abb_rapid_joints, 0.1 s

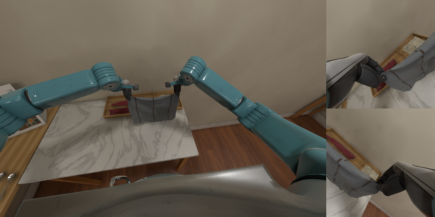R joints 50 27 -49 106 29 -95 51, 503 -135 1121, -5 0 -100, 100 0 -5, 0, tips 12 47 121, 19 54 124, 4 56 125. L joints 75 34 -82 105 45 -81 71, 503 119 1120, -6 0 -100, -100 0 6, 0, tips 18 -45 122, 22 -56 126, 5 -50 122. Torso joints 485. Base. Camera 97 -9 1534, 60 -8 -79, -13 -99 0
T_ROB_R: MoveAbsJ [50.4,26.8,-48.6,106.4,28.8,-95.1,50.6], vmax, fine, tool0;
T_ROB_R: g_MoveTo 0.0;
T_ROB_R: Set_thumb [12.0,47.0,121.4];
T_ROB_R: Set_index [18.6,54.5,124.2];
T_ROB_R: Set_middle [3.7,55.6,125.2];
T_ROB_L: MoveAbsJ [75.4,33.9,-81.7,104.7,45.0,-81.0,71.4], vmax, fine, tool0;
T_ROB_L: g_MoveTo 0.0;
T_ROB_L: Set_thumb [18.5,-44.7,121.8];
T_ROB_L: Set_index [22.5,-55.5,125.6];
T_ROB_L: Set_middle [5.1,-49.9,122.3];
Set_torso [484.7];
Set_base [0.0,0.0,0.0];

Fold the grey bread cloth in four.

T_ROB_R: MoveAbsJ [50.4,26.8,-48.6,106.3,28.9,-95.1,50.5], vmax, fine, tool0;
T_ROB_R: Set_thumb [19.2,71.4,108.2];
T_ROB_R: Set_index [20.0,35.5,115.1];
T_ROB_R: Set_middle [5.0,44.6,119.5];
T_ROB_L: Set_thumb [19.7,-70.2,107.6];
T_ROB_L: Set_index [19.0,-32.5,114.3];
T_ROB_L: Set_middle [5.1,-45.1,119.4];
Set_base [0.1,0.0,0.0];
